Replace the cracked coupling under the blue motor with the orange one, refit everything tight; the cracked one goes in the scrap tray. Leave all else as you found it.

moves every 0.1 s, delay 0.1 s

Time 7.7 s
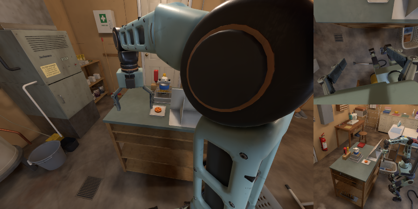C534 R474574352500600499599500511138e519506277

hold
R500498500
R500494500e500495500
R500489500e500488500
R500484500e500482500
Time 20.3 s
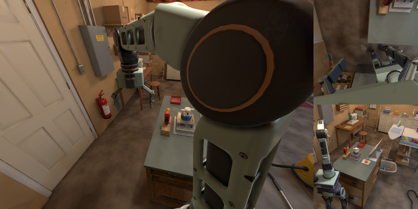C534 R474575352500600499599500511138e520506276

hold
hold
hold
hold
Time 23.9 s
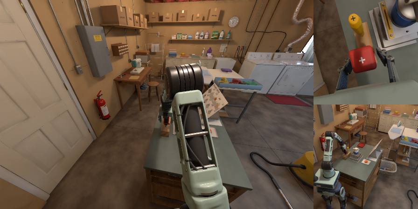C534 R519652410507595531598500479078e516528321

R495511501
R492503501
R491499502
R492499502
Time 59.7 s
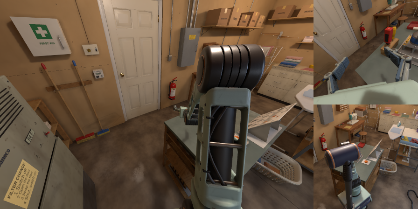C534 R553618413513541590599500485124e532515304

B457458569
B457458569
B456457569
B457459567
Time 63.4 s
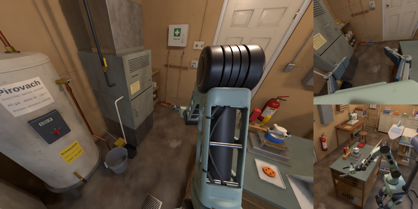C534 R553618413513541590599500485124e532515304

B495482492
B494480491
B493477490
B492474488
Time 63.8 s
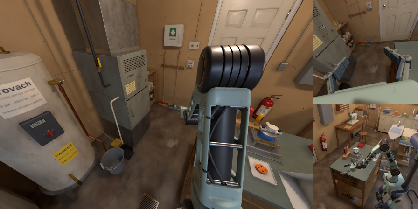C534 R553618413513541590599500485124e532515304

B492472487
B492471487
B491468486
B490466485
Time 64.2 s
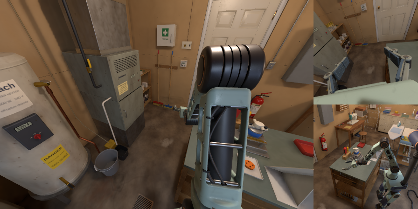C534 R553618413513541590599500485124e532515304

B490465484
B489464483
B489463483
B489462483
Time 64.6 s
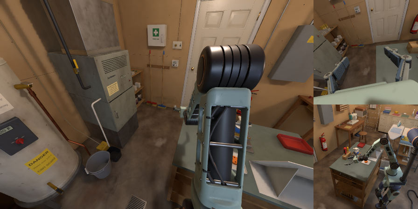C534 R553618413513542590599500485124e532515304

B489461483
B488461483
B489462483
B489462482
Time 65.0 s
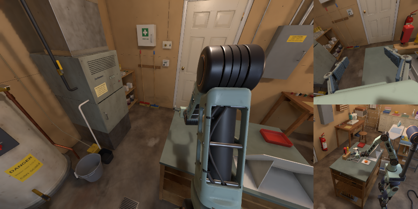C534 R553618413513542590599500485124e532515304

B489462482
B489462483
B489464484
B489465484
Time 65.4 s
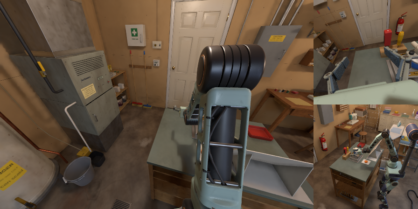C534 R553618413513541590599500485124e532515304

B490467485
B491468486
B492470487
B492473488
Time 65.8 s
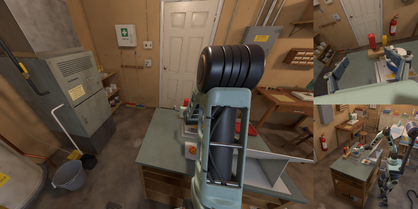C534 R553618413513541590599501486124e532515304

B493474488
B494477489
B494479491
B495483492
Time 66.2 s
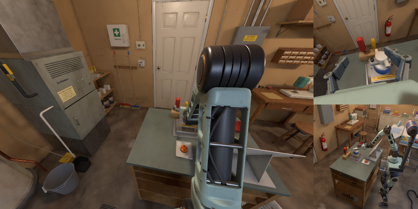C534 R553618413513541590599500486124e532515304

B496486493
B497488494
B497491496
B498494498
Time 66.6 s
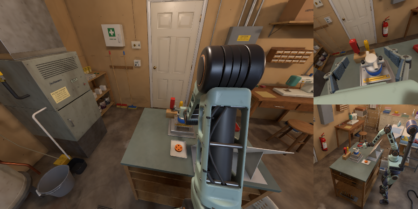C534 R553618413513541590599500485124e532515304

hold
hold
hold
hold
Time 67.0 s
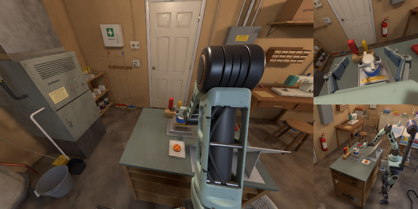C534 R553618413513541590599500485124e532515304

hold
R499508500
R498516500
R497518501
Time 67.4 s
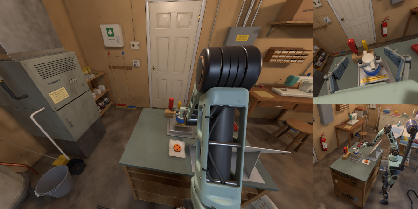C534 R552620413513541590599500485124e532516305

R498515500
R499509500
hold
hold
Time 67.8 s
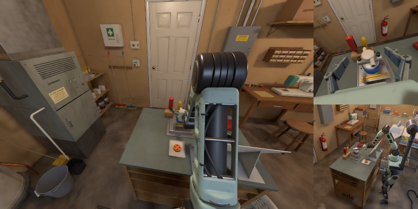C534 R552626413513541590599500485124e532519310

hold
R502510502
R504522505501500500500
R504529509
R503531511
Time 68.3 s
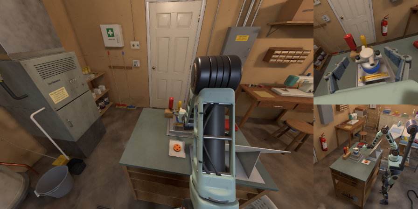C534 R553630414513541590599500485124e533522315

R502532511
R501531511
R501527509
R501521507
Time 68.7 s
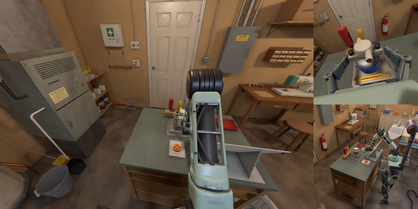C534 R554644419513541590599500485124e534533327

R500511504
R500503501
hold
R500500499500500500460
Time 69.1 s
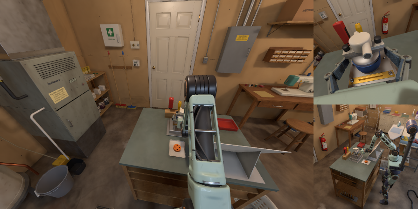C534 R554650421513540591599500486124e534538331

R500500500500500500460
R500500500500500500460
R500500500500500500460
R500500500500500500460
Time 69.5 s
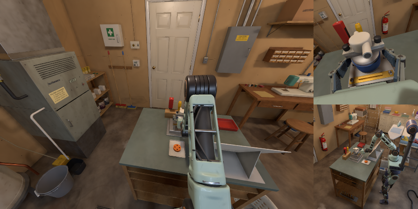C534 R554650421513540591599500486104e534538331

R500500500500500500460
R500499500500500500490
R500495500500500500490
R500491500500500500490
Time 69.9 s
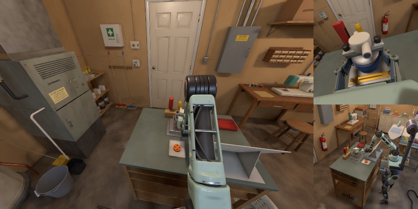C534 R554650421513541590599500485091e534538331

R500486500
R500480500
R500473501
R500472501
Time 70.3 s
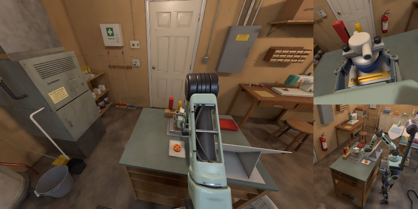C534 R554648420513543590599500485091e534536328

R500472498
R500477497
R499484498
hold
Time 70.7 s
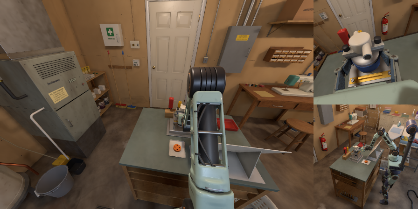C534 R554639421513542590599500485091e533530323

hold
hold
hold
R500494498
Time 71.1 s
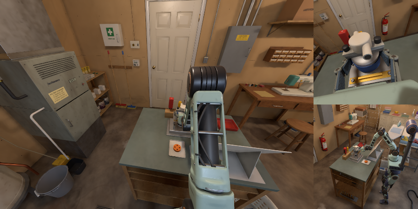C534 R554639421513542590599500485091e533530322

R500493498
R500492497
hold
hold
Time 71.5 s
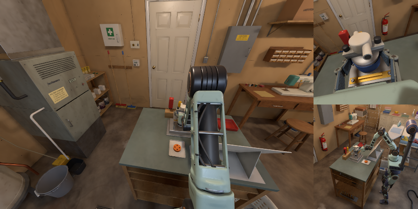C534 R554638421513542590599500485091e533529322

hold
R489493497501497499500
R478492495500494499500
R467490493499491499500
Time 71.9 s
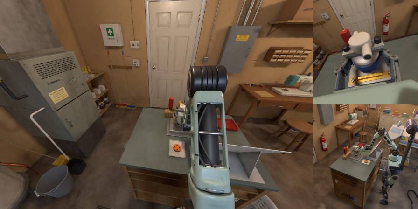C534 R551638420511542590599500488091e533529322

R462490493498489499500
R460492492498488499500
R459494490498488499500
R460497487498488499500
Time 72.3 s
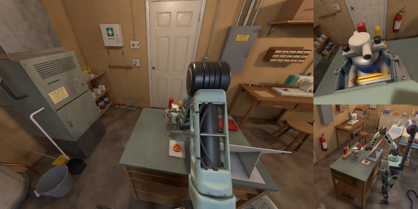C534 R535637418496546588600498505091e531525318

R462500486498487499500
R464506483497487499500
R467511481497487499500
R469515478497487500500
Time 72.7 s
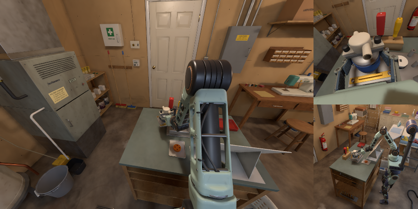C534 R518641412480552583597497525091e530524317

R473516478497488500500
R475518477497488499500
R476520476498488499500
R477521476498489499500
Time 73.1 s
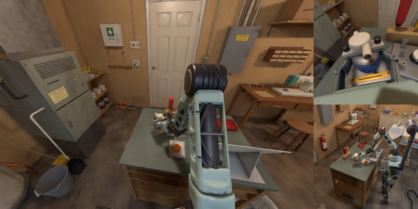C534 R506651404465556575590498543091e531527320

R478521477497489499500
R479521478497489500500
R484519483498491500500
R491516489
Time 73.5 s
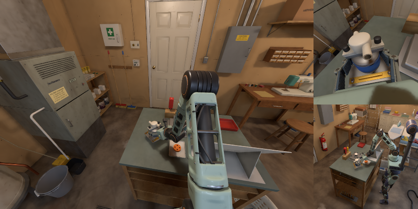C534 R496662395454560565582500557091e532534327

R497512494
R501508497
R502504498
R502499498
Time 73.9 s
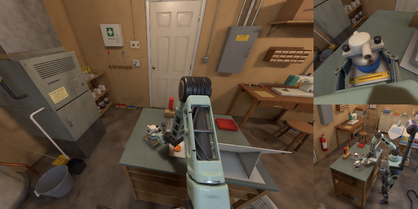C534 R494670393453561564581500559091e531540332

R501496498
hold
hold
R500499500500500501533
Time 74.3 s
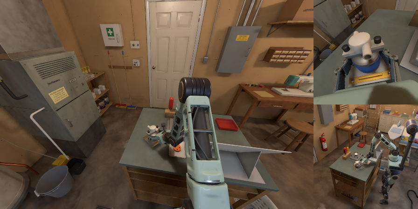C534 R494671393453561564581500559091e531541333

hold
hold
hold
hold
